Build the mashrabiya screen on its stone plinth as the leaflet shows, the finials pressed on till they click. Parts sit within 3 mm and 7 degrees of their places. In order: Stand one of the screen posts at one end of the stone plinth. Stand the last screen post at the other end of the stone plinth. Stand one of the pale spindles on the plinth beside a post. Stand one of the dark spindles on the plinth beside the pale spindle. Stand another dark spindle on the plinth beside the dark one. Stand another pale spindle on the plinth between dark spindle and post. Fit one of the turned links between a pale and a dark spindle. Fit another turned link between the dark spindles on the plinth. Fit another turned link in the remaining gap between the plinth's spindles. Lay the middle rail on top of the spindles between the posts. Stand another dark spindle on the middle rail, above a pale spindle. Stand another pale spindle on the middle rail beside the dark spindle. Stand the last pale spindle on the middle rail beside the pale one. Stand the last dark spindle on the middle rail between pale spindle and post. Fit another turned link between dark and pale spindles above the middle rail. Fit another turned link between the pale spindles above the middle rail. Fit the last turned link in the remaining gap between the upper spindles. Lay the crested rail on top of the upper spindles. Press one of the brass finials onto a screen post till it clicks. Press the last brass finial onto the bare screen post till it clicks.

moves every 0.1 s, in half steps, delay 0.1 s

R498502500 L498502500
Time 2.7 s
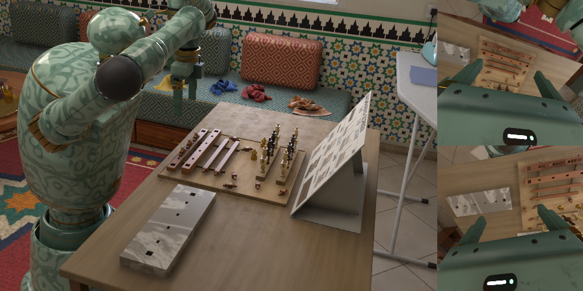C527 R483615528500600500524500597110e454576463 L472603589500600500524500597110e490582652

R498496500 L496498500
R496484500e490480505 L494486501e488476501
R494468503500500498500e485462508 L494470501500500498500e480458504
R492454503e481450510 L492456501e473444507
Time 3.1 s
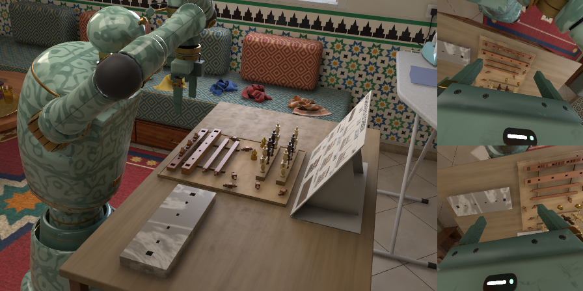C527 R483613528500600500524500597110e453575463 L472601589500600500524500597110e490581652

R494446501e477444513 L494448501e470440505
R498450498e479446512 L498448500e472442505
R500456498e481448512 L500454500e474444505
R500456500e481448512 L498456500e476446505
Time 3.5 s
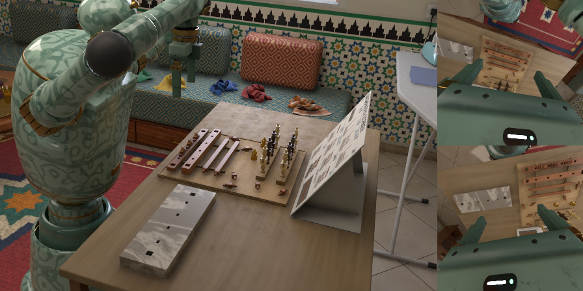C527 R482602528500600500524500597110e449565465 L471590589500600500524500597110e484570653

R498458500e483450512 L498460500e478448504
R500458500e483450512 L500458500e478448502
R500462500e485452510 L502462500e478450502
R502464500e485452510 L502462500e480450502
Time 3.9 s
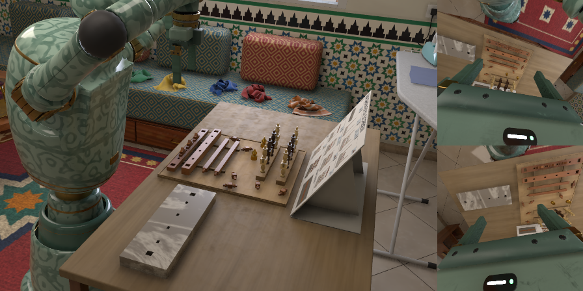C527 R482592528500600500524500597110e446555467 L471580589500600500524500597110e480560654

R502470500e489456509 L500468500500500500500e482452504
R502478500e493464507 L502478498e486460504
R502492500500500500500e496478504 Le492476501
hold
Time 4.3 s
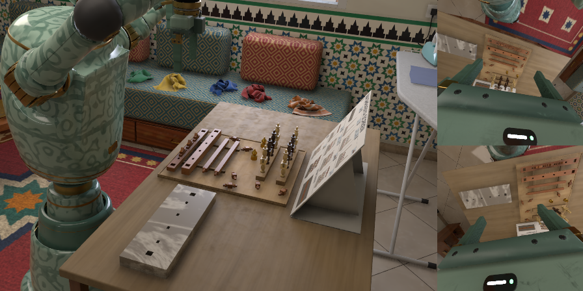C527 R483586528501600500524500597110e444547468 L472574589500600500524500597110e478551655

L500502500500500500500
hold
R496500500500500500500 L498500500
B500500499
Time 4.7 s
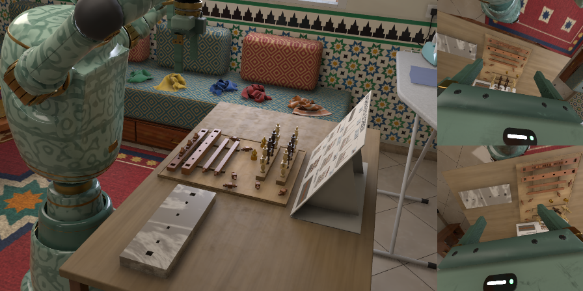C527 R483586528500600500524500597110e444547468 L472574589500600500524500597110e478551655

B499497492
B497492479
B495487465
R495500492 B493482451
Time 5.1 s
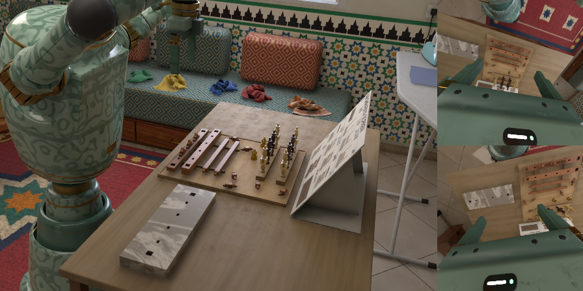C527 R481587523500600499528501596110e441547466 L472574584500600500528500596110e479551652

B492477439
B491474431
B489473426
B489473424
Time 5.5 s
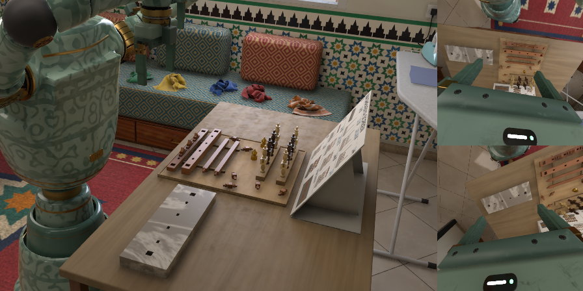C527 R465586498500600500545500589110e418547451 L468574560500600500545500590110e486551628

L494502503500500500500 B489473426
B491475432
L503498546 B492479440
B492484451
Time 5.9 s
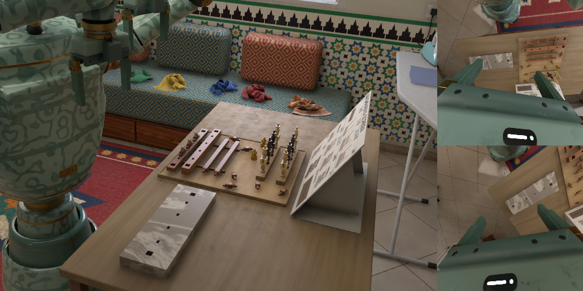C527 R441587471500600501562499579110e387546440 L456574531500600501562499579110e489552600

B494490462
B498493480
hold
hold
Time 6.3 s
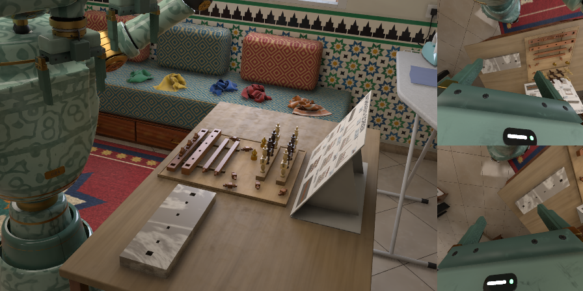C527 R430587465500600500569500573110e371545438 L451574523500600500569500573110e490553587

hold
hold
hold
hold
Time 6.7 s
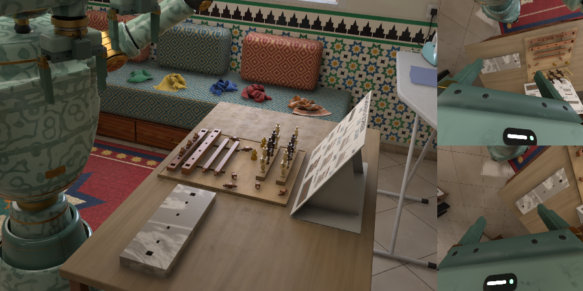C527 R431586466500600500569500573110e371545438 L451574525500600500569500573110e489553587

hold
hold
hold
hold
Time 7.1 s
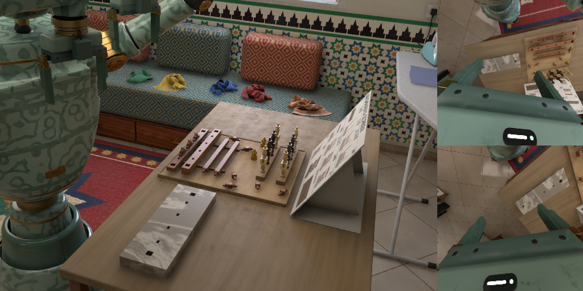C527 R431586467500600500569500573110e371545437 L451574525500600500569500573110e489553587

R496512500507514505500 L520520514498490498460
R491522495513528513500 L541538524496478496460
R491528489520540516500 L566554533495464492460
R491530487522546518500 L579562540495458490460
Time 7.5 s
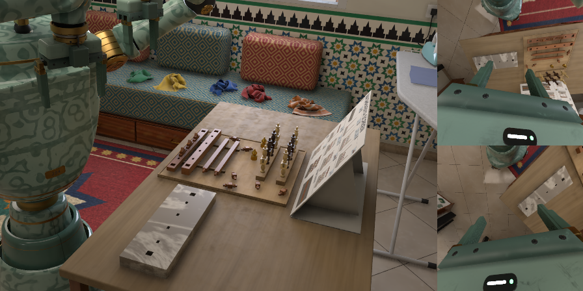C527 R430589465495600506577500563110e371547435 L457579527502600498561500580057e491556591

R489532487526548515500 L583570545495454490472
R491532489528548513500 L586572547495452489500
R493532489529548511500 L586574547497450488500
R495532489529548509500 L584574549497450488500
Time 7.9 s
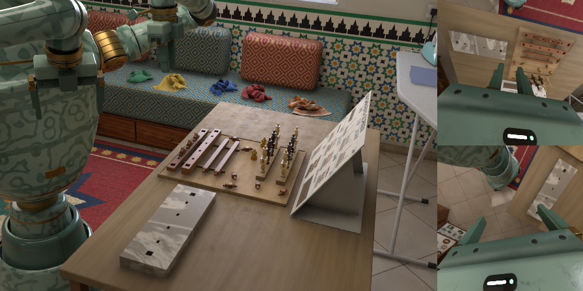C527 R428595462490595528594500533110e369556428 L474594535510599497531500595027e492568605

R495532487529548507500 L582576549498448486500
R497530488528548503500 L582576551500448486500
R497530488530546501500 L578578552500448486500
R498530486530546499500 L576580552501448488500
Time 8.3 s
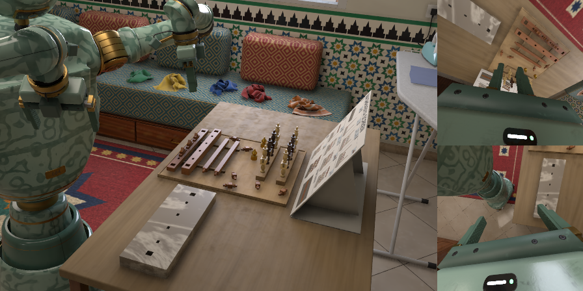C527 R427601458501587550600500499110e361568419 L490610544518598501495500600027e490580617

R500528484530548495500 L572584552503448488500
R500528484527548493500 L568588553505446487500
R500528484527548491500 L560590552505444487500
R502528482527548487500 L554592552507444487500
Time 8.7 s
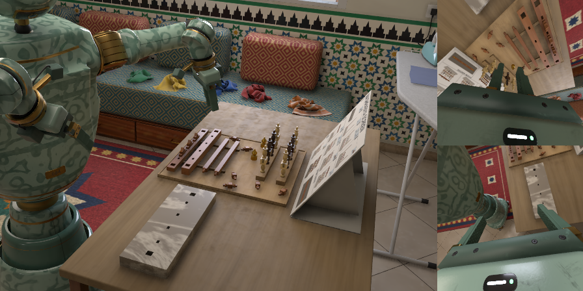C527 R427607454523574563594500465110e348581413 L504628554523597511457500590027e486590625

R504528479527548485500e397554499 L550596555507444489500
R504528477524548483500 L546598555507444489500
R504526479522548481500 L541596560509446489500
R504526477522548480500 L537594564513450489500
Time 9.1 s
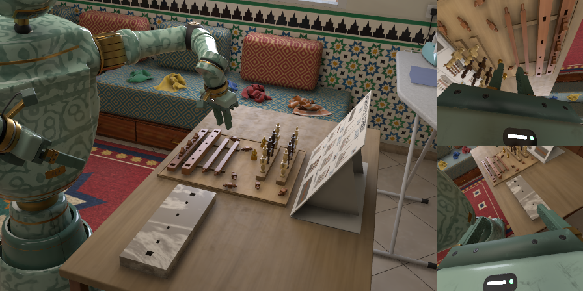C527 R427613449553558562576500435110e330591412 L514647565522594526425500566027e484594627

R503528475520548478500 L530588571515454488500
R504526477516546476500 L522580576515458490500
R502520484512540479500 L513560567513468493500
R503516490508530483500 L508540551511478495500
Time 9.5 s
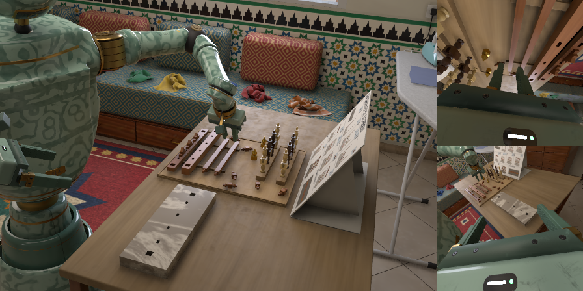C527 R427618443579539547551500414110e314598416 L519664580517589542408500539027e485596627

R504510496505516491500 L503522528
L501510512502496498500
hold
L502504502500500500500
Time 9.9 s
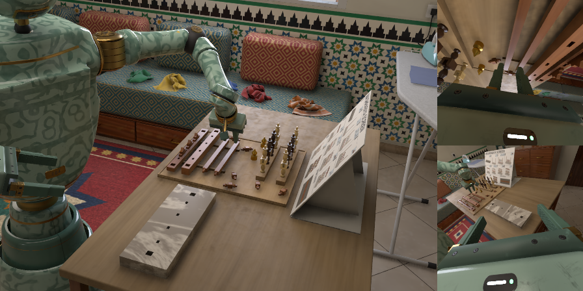C527 R427619441586532540542500409110e309599418 L520667584516587547405500532027e484597627

hold
hold
R505500511498502502500
L502506504
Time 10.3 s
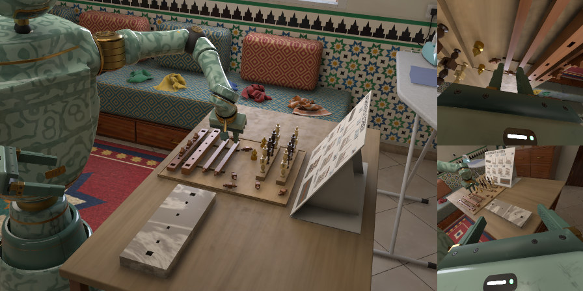C527 R427619441586532540542500409110e309599418 L520667584516587547405500532027e485597627

hold
L502506504
hold
hold
L502522502
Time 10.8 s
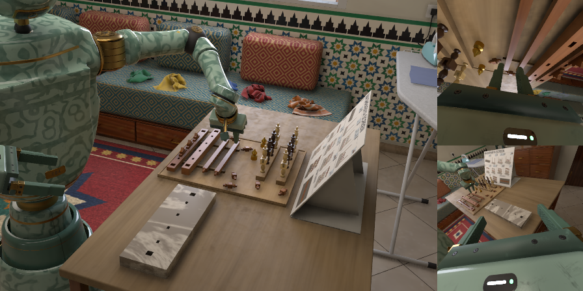C527 R427619441586532539542500409110e309599418 L520668584516587547405500532027e485597627

L504542502
L504552502
L504552500
L502546500
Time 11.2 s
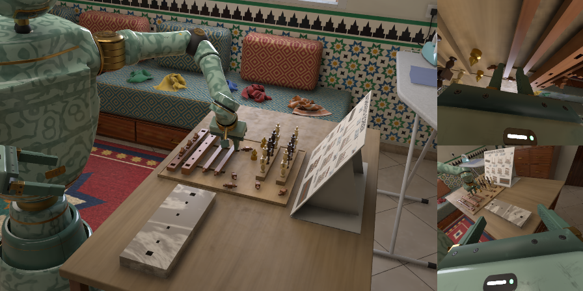C527 R427619441586532539542500409110e309599418 L521675584516586548405500532027e486598624

L500538502
L500522502
L500510502
hold
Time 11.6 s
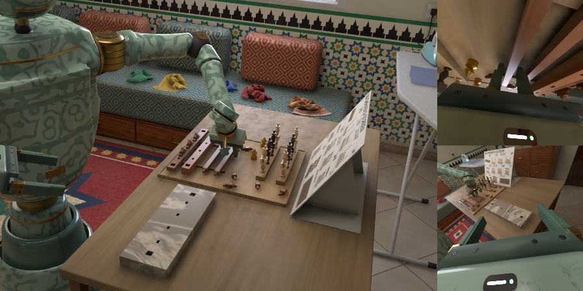C527 R427619441586532539542500409110e309599418 L521681584516586548405500532027e488599622

hold
L502504502500500500473
hold
hold
hold
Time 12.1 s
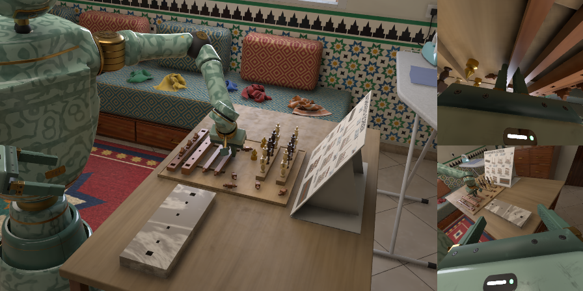C527 R427619441586532539542500409110e309599418 L521681584516586548405500532013e488599622

L500492500498500500500
L497470494494500503500
L487450473483498506500
L474444443467498512500
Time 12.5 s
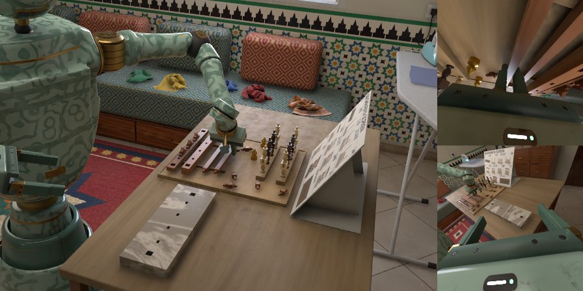C527 R427619441586532540542500409110e309599418 L521678583516587546405500532013e487599623

L461450418455498515500
L453458403452498517500
L450464395450498518500
L448466391452498517500
